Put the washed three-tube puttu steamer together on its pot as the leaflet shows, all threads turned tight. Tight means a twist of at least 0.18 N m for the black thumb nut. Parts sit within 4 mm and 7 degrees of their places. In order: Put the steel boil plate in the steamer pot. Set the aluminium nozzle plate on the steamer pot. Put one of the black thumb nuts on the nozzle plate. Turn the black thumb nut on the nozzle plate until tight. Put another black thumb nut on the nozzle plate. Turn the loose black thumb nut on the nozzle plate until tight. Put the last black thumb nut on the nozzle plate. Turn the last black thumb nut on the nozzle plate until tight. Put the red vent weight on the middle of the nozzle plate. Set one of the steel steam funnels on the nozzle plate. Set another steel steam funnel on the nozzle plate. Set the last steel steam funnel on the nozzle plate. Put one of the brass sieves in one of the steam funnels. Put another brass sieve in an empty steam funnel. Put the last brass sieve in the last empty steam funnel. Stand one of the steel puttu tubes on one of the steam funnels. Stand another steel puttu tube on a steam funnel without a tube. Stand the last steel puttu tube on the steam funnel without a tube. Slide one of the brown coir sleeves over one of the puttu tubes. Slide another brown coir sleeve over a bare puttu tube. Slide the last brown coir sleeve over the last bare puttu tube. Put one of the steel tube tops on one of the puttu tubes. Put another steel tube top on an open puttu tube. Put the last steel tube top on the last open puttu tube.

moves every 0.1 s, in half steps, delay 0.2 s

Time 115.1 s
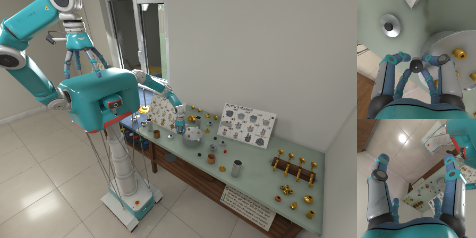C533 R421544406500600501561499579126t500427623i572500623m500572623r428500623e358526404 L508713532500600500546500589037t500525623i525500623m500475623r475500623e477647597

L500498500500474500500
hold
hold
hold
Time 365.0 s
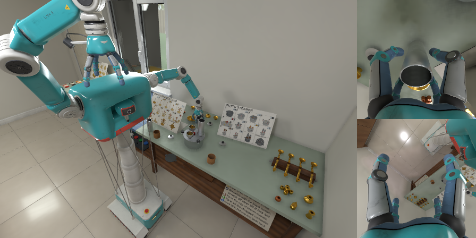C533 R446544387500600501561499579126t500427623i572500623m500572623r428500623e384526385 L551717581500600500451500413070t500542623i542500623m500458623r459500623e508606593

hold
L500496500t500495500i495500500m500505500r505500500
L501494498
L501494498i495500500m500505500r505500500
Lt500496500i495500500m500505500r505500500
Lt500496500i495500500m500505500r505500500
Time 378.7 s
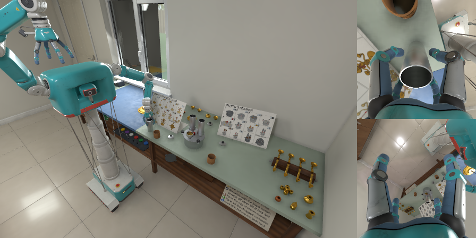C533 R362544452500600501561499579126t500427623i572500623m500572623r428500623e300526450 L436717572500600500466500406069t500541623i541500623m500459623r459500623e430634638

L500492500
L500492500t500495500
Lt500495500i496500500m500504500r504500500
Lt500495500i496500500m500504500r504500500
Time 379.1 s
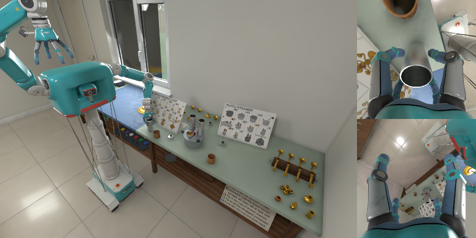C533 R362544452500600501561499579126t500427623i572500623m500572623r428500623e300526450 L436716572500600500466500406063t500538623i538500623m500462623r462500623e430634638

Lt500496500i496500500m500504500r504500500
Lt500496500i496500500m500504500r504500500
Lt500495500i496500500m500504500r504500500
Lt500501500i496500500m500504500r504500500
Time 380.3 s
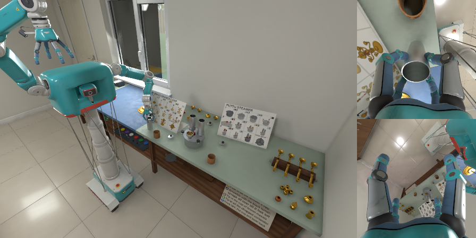C533 R362544452500600501561499579126t500427623i572500623m500572623r428500623e300526450 L436706572500600500488500401045t500529622i530500622m500471622r472500622e431630641

L500462500500476500500
L500478500500492500500
L500490500500498500500
hold
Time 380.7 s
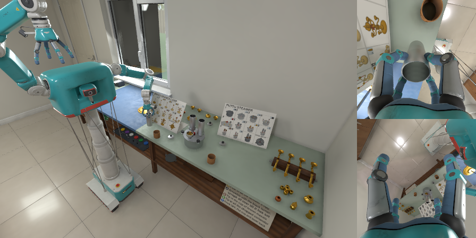C533 R362544452500600501561499579126t500427623i572500623m500572623r428500623e300526450 L436696572500600500528500404044t500529622i530500622m500471622r472500622e432626643

hold
hold
hold
L498498504 B503500499
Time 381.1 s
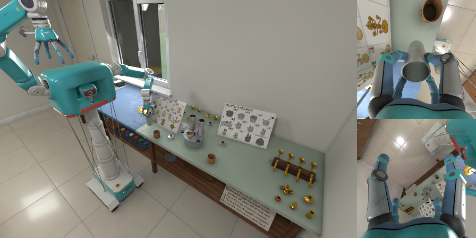C533 R362544452500600501561499579126t500427623i572500623m500572623r428500623e300526450 L436695572500600500529500404044t500529622i530500622m500471622r472500622e432626643

B514500499
R503498499 L501498498 B529500498
B542500497
B550500496
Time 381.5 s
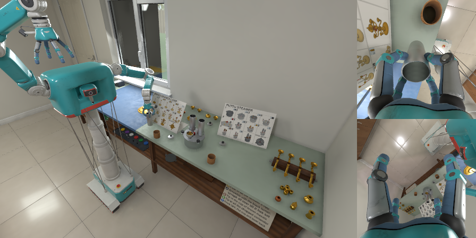C533 R364543450501600500561499579126t500427623i572500623m500572623r428500623e302526448 L439694570500600500529500404044t500529622i530500622m500471622r472500622e434626641

B553500495
B552499495
B545499497
B533499500
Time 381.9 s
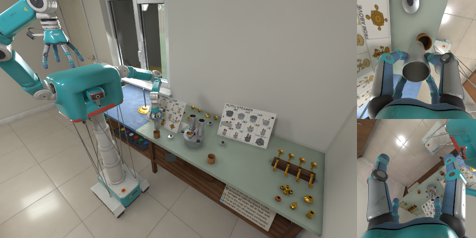C533 R383544435500600501561499579126t500427623i572500623m500572623r428500623e318526436 L458695555500600500528500404044t500529622i530500622m500471622r472500622e451626628

B519499502
hold
hold
L496496503
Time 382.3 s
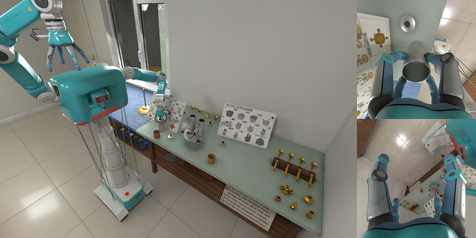C533 R392544427500600501562499579126t500427623i572500623m500572623r428500623e328526427 L467695546500600500527500404044t500529622i530500622m500471622r472500622e463626618

hold
hold
hold
hold
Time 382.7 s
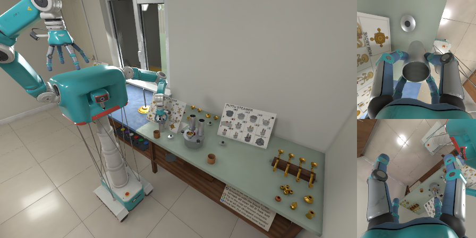C533 R392544428500600501562499579126t500427623i572500623m500572623r428500623e329526427 L467695547500600500528500404044t500529622i530500622m500471622r472500622e464626618

hold
hold
L504496497 B500500500
L513490493
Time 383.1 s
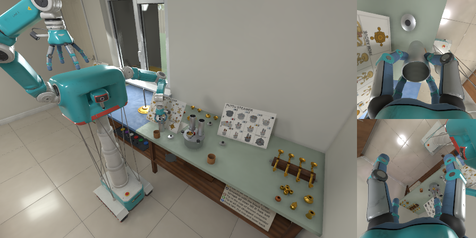C533 R391543428500600501562499579126t500427623i572500623m500572623r428500623e329526427 L467695547500600500528500404044t500529622i530500622m500471622r472500622e463626618

L525482486500498500500
L545472474500492500500
L567462463500488500500
L585454452500478500500
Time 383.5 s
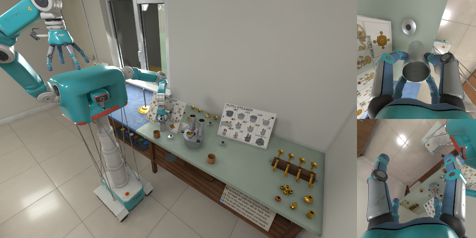C533 R391543428500600501562499579126t500427623i572500623m500572623r428500623e329526427 L471693545500600500529500404044t500529622i530500622m500471622r472500622e464625617

L595448449500470500500
L600446445500466500500
L600448445500466500500
L600452445499470497500
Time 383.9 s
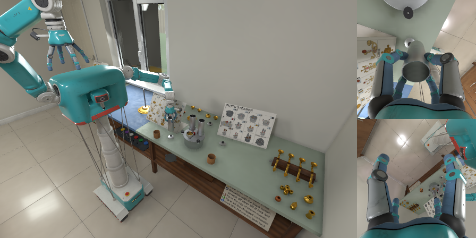C533 R392544428500600501562499579126t500427623i572500623m500572623r428500623e329526427 L491683534499600500546500411044t500529622i530500622m500471622r472500622e470625606

L596458447499476497500
L583470456501484498500
L564484466
L541496479
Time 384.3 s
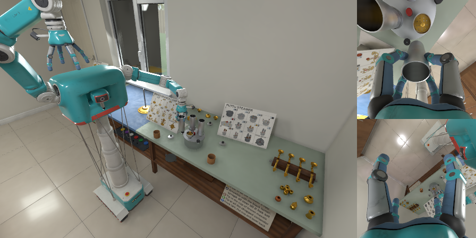C533 R392544428500600501562499579126t500427623i572500623m500572623r428500623e329526427 L512673522499600500564500423044t500529622i530500622m500471622r472500622e477622588

L521504491
L508504498
L503500499
hold
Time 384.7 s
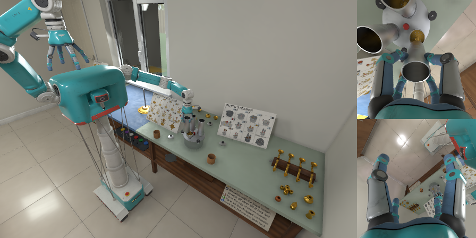C533 R392544428500600501562499579126t500427623i572500623m500572623r428500623e329526427 L521674518500600500565500424044t500529622i530500622m500471622r472500622e478620577

Li463499479m499536480r535499480
hold
L498496504500498500500
Li463499479m499536480r535499480
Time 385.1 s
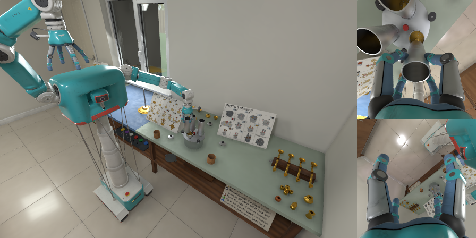C533 R392544428500600501562499579126t500427623i572500623m500572623r428500623e329526427 L521674517500600500565500424044t500529622i530500622m500471622r472500622e478620577

Li463499479m499536480r535499480
L500498500i463499479m499536480r535499480
L514498499i463499479m499536480r535499480
L527500496i463499479m499536480r535499480
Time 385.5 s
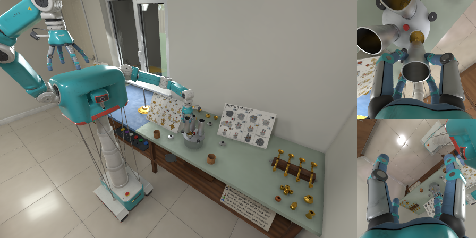C533 R392544428500600501562499579126t500427623i572500623m500572623r428500623e329526427 L521674518500600500565500424044t500529622i530500622m500471622r472500622e478620577

L526500498i463499479m499536480r535499480
L519502499i463499479m499536480r535499480
L510504499i463499479m499536480r535499480
L502506501i463499479m499536480r535499480
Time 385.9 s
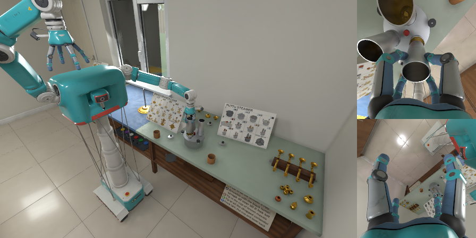C533 R392544428500600501562499579126t500427623i572500623m500572623r428500623e329526427 L526675517500600500565500424044t500529622i530500622m500471622r472500622e479620573

L499510502i463499479m499536480r535499480
L499516502i463499479m499536480r535499480
L499518502i463499479m499536480r535499480
L499514502i463499479m499536480r535499480
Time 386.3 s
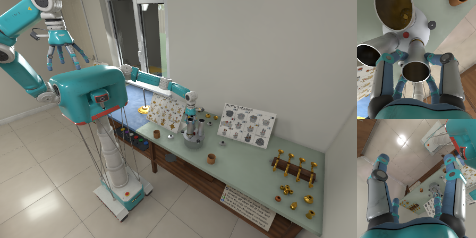C533 R392544428500600501562499579126t500427623i572500623m500572623r428500623e329526427 L527677517500600500565500424044t500529622i530500622m500471622r472500622e478620571

L497506501i463499479m499536480r535499480
L497500501i463499479m499536480r535499480
Li463499479m499536480r535499480
Li463499479m499536480r535499480
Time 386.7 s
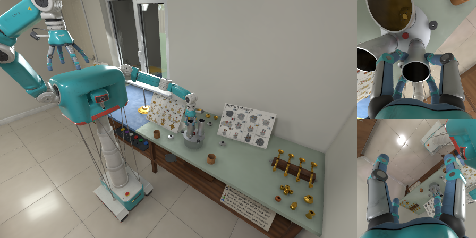C533 R392544428500600501562499579126t500427623i572500623m500572623r428500623e329526427 L527680517500600500565500424044t500529622i530500622m500471622r472500622e478622570

Li463499479m498536480r535499480
L499502502i463499479m498536480r535499480
L499506502i463499479m498536480r535499480
L499508502i463499479m498536480r535499480
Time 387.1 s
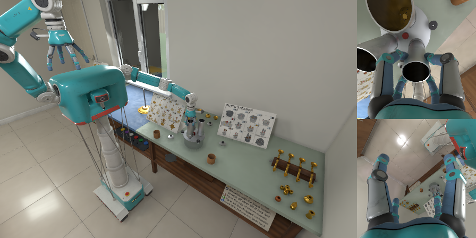C533 R392544428500600501562499579126t500427623i572500623m500572623r428500623e329526427 L527681517500600500565500424044t500529622i530500622m500471622r472500622e478622570

L499508502i463499479m498536480r535499480
Li463499479m498536480r535499480
Li463499479m498536480r535499480
Li463499479m498536480r535499480
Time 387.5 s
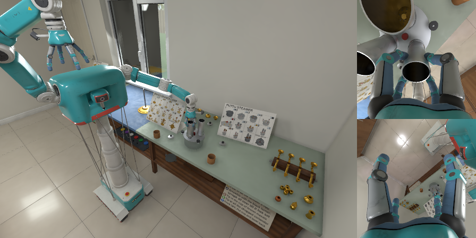C533 R392544428500600501562499579126t500427623i572500623m500572623r428500623e329526427 L527682517500600500565500424044t500529622i530500622m500471622r472500622e478623570

Li463499479m498536480r535499480
Lt500479491i470499486m499529486r528499486
Lt500493498i489500497m499511497r510500497
Lt500501500i501500500m500499500r499500500
Lt500502500i502500500m500498500r498500500
Lt500503500i503500500m500497500r497500500
Lt500503500i503500500m500497500r497500500
Lt500513500i512500500m500488500r486500500
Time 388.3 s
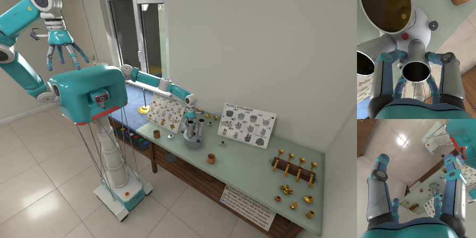C533 R392544428500600501562499579126t500427623i572500623m500572623r428500623e329526427 L527683517500600500565500424049t500532622i533500623m500469622r470500622e478623570

L497498501t500516501i515500501m500484501r483500501
Lt500512500
Lt500506500i507500500r492500500
hold
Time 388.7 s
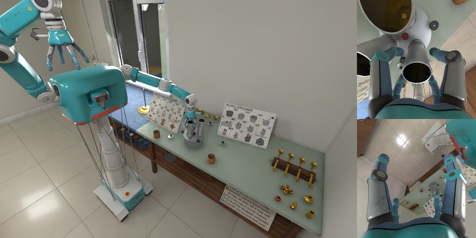C533 R392544428500600501562499579126t500427623i572500623m500572623r428500623e329526427 L527683517500600500565500424075t500545623i544500623m500457623r457500623e477623570

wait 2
Lm500499500
L499496502
hold
L499494502
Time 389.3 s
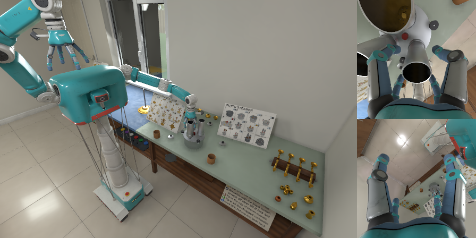C533 R392544428500600501562499579126t500427623i572500623m500572623r428500623e329526427 L527683517500600500565500424083t500548623i549500623m500452623r452500623e477623570

L499482502
L500466500
L498444499
L496428500
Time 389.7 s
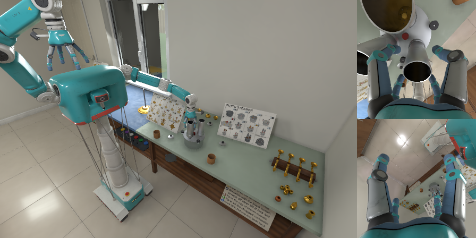C533 R392544428500600501562499579126t500427623i572500623m500572623r428500623e329526427 L527682517500600500565500424083t500548623i549500623m500452623r451500623e478622570

L486430501
L471444503
L455468503
L436492504e495518538
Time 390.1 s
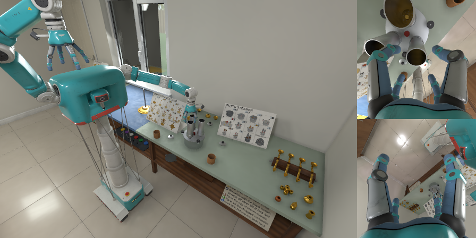C533 R392544428500600501562499579126t500427623i572500623m500572623r428500623e329526427 L526669517500600500565500424083t500548623i549500623m500452623r451500623e479617573

L420518505499500502500
L408536507
L400550510
L397558515
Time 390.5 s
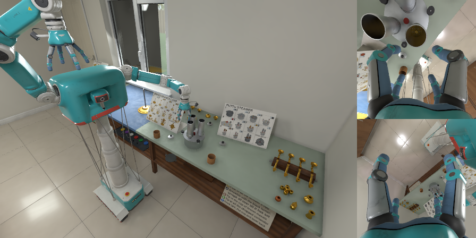C533 R392544428500600501562499579126t500427623i572500623m500572623r428500623e329527427 L513667518500600500565500424083t500548623i549500623m500452623r451500623e478619582

L398562525
L403562537
L407562546
L412564555
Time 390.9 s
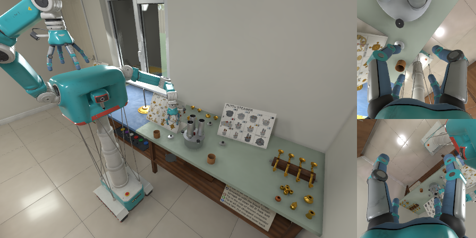C533 R392544428500600501562499579126t500427623i572500623m500572623r428500623e330527427 L491680521500600500565500424083t500548623i549500623m500452623r451500623e474627592

L417562562
L422562569
L428566570
L434566564
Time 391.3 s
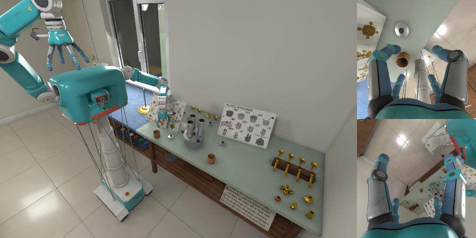C533 R392544428500600501562499579126t500427623i572500623m500572623r428500623e330527427 L471694533500600500565500424083t500548623i549500623m500452623r451500623e467633605

L448560549500502500500
L466552534
L481538519
L491524509
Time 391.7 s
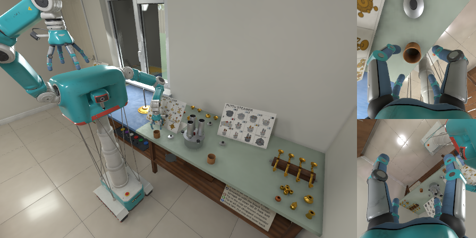C533 R392543428500600501562499579126t500427623i572500623m500572623r428500623e329527427 L457709546500600500565500424084t500548623i549500623m500452623r451500623e459637616

L496512503
hold
hold
hold
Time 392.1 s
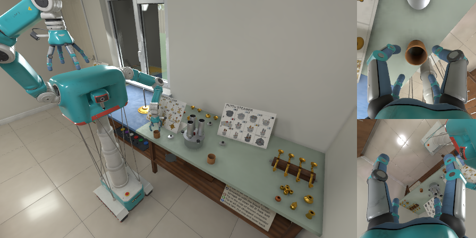C533 R392544428500600501562499579126t500427623i572500623m500572623r428500623e329527427 L455715549500600500565500424084t500548623i549500623m500452623r451500623e456639618

hold
L500498500
L501498498
hold
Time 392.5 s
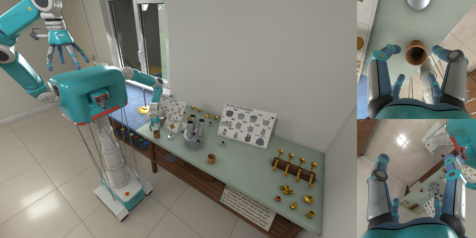C533 R392544428500600501562499579126t500427623i572500623m500572623r428500623e329527427 L455715549500600500565500424084t500548623i549500623m500452623r451500623e456639618

hold
hold
L497506501t500497500i496500500m500504500r504500500
L496516503t500489499i484500498m500515498r516500498
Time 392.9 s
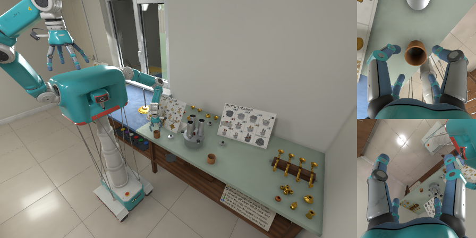C533 R392544428500600501562499579126t500427623i572500623m500572623r428500623e329527427 L455715548500600500565500424084t500548623i549500623m500452623r451500623e456639618

L496526503t500496500i494500500m500505500r506500500
L496534503t500501500i502500500m500498500r498500500
L496540503
L499540502m500496500
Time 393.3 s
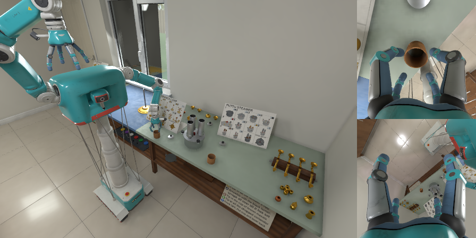C533 R392544428500600501562499579126t500427623i572500623m500572623r428500623e329527427 L455719549500600500565500424068t500541623i539500622m500460623r461500622e455641617

L500524500
hold
L499500502
hold
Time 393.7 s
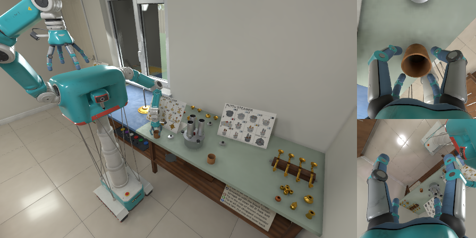C533 R392544428500600501562499579126t500427623i572500623m500572623r428500623e329527427 L454727549500600500565500424077t500545623i545500623m500455623r455500623e453645616

hold
hold
Lt500495500i495500500m500505500r505500500
hold
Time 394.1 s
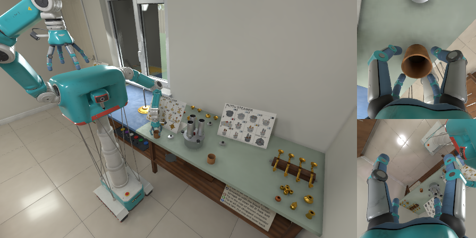C533 R392544428500600501562499579126t500427623i572500623m500572623r428500623e329527427 L454727549500600500565500424078t500546623i546500623m500455623r454500623e453645616

Lt500495500i495500500m500505500r505500500
Lt500495500i495500500m500505500r505500500
Lt500495500i495500500m500505500r505500500
Lt500495500i495500500m500505500r505500500
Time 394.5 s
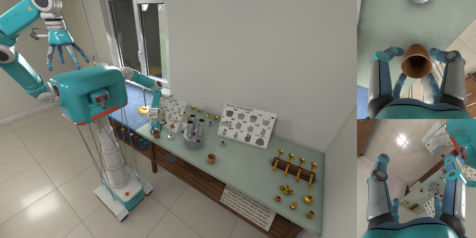C533 R392544428500600501562499579126t500427623i572500623m500572623r428500623e329527427 L454727549500600500565500424069t500541623i542500623m500459623r459500623e453645616

Lt500496500i495500500m500505500r505500500
Lt500495500i495500500m500505500r505500500
Lt500501500i495500500m500501500r505500500
Lt500495499i492500499m500508498r507500499
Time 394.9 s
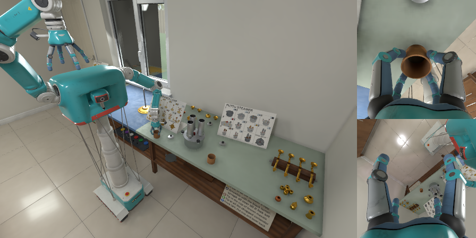C533 R392544428500600501562499579126t500427623i572500623m500572623r428500623e329527427 L454727549500600500565500424058t500536623i536500623m500464623r464500623e453645616

Lt500484495i477500492m500524492r523500492
Lt500473489i464500483m500537482r536500483
Lt500472487i461500479m500539479r539500479
Li462500480m500538480r538500480
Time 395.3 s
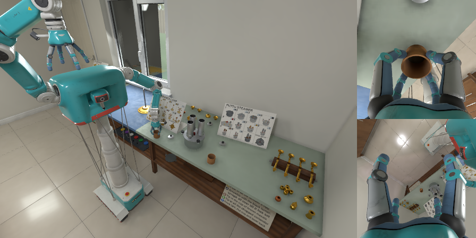C533 R392544428500600501562499579126t500427623i572500623m500572623r428500623e329527427 L454727549500600500565500424055t500534623i534500623m500466623r466500623e453645616

Lt500473488
hold
hold
hold
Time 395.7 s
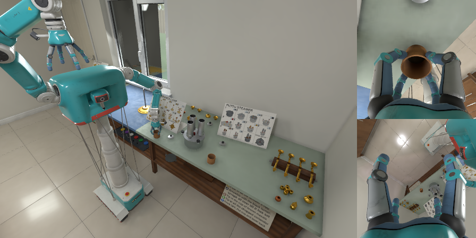C533 R392544428500600501562499579126t500427623i572500623m500572623r428500623e329527427 L454727549500600500565500424053t500533622i533500622m500466622r467500622e453645616

hold
hold
L498488499
L498474499
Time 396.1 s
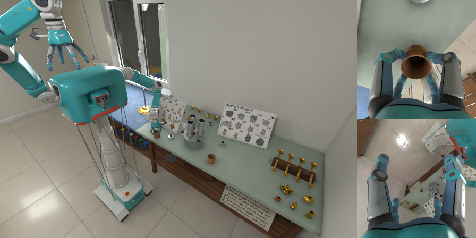C533 R392544428500600501562499579126t500427623i572500623m500572623r428500623e329527427 L454727549500600500565500424053t500533622i533500622m500466622r467500622e453645616

L502450501
L505426503
L513406505500506500500
L523394508500510500500
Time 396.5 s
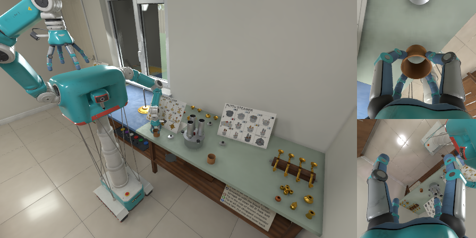C533 R392544428500600501562499579126t500427623i572500623m500572623r428500623e329527427 L454722549500600500565500424053t500533622i533500622m500466622r467500622e454643617

L535394512500514500500
L545406517500516500500
L561416521500518500500
L575424525500522500500
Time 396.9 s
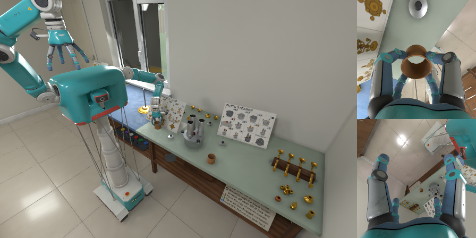C533 R392544428500600501562499579126t500427623i572500623m500572623r428500623e329527427 L460700551500600500559500420053t500533622i533500622m500467622r467500622e460628621

L588432527500524500500
L599434523500526500500
L603434515500526500500
L606432502501524498500
